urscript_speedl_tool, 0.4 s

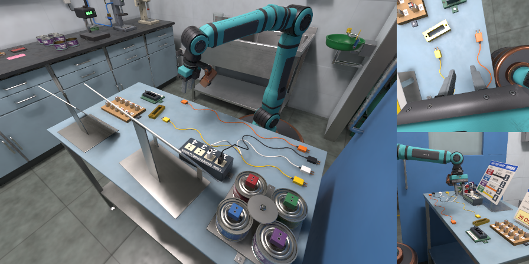R -62 427 781, -19 97 14, 58 0 81, 35. Base. Camera 584, -1 67 74, 100 2 0

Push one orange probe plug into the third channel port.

speedl(in_tool([0.095, 0.131, 0.147, 0.00, 0.56, 0.01]), a=5)
rq_move(175)
set_base([0.000, 0.000, 0.000])
